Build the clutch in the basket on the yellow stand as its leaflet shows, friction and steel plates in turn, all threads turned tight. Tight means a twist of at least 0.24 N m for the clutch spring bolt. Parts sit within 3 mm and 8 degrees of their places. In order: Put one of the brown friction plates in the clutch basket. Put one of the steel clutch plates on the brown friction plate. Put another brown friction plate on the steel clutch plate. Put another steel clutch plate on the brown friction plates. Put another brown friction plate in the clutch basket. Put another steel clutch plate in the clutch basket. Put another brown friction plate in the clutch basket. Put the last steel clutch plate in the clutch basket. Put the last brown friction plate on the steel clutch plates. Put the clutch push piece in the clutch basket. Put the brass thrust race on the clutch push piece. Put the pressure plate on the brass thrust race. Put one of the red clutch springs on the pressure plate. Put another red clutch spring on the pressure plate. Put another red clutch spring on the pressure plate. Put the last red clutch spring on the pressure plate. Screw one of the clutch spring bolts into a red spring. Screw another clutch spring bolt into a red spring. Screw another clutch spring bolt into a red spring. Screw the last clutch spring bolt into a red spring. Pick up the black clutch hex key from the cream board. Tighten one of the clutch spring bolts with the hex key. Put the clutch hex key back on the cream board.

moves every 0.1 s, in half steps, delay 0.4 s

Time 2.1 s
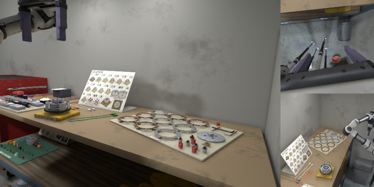C509 R442489368501600500593499462110e400453444

B549472493
B543475494
B536479495
B528484496
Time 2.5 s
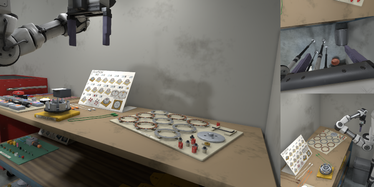C509 R466489383501600500592499460110e427453460

B519489497
B509495499
hold
hold
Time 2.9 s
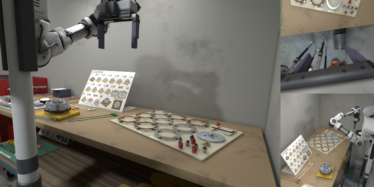C509 R482489392500600500591499458110e447453472

hold
hold
hold
hold
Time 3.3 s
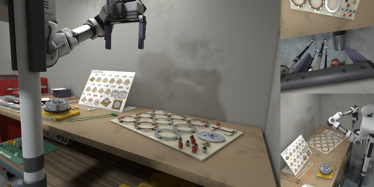C509 R487489395501600500591499458110e452454475

R501502502
R504512518500498500500
R505524538500496500500
R507540561500494500500
R511552579500492500460
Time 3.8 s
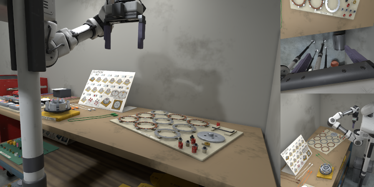C509 R486489395501600500591499458110e452453475

R510556588500490500460
R506558589500488500460e419526539
R502558589500490500500e414518533
R500556589502490499460
